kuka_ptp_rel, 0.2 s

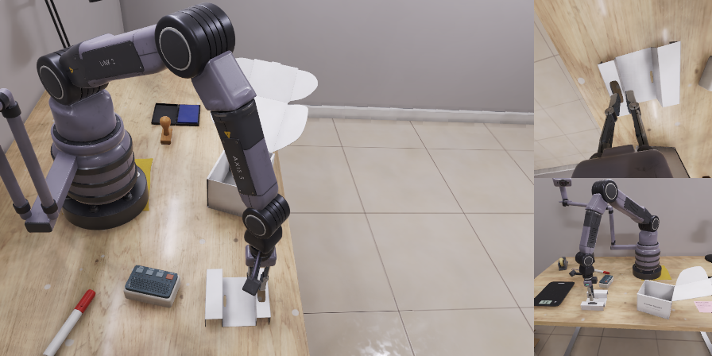R joints 40 57 99 0 24 50, 353 -291 948, 0 0 -100, -100 0 0, 10. Camera 278 -722 1626, 12 73 -68, 99 -8 9

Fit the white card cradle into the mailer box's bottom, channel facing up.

PTP_REL {A1 0.02, A2 1.25, A3 -0.42, A4 0.00, A5 -0.83, A6 -0.02}
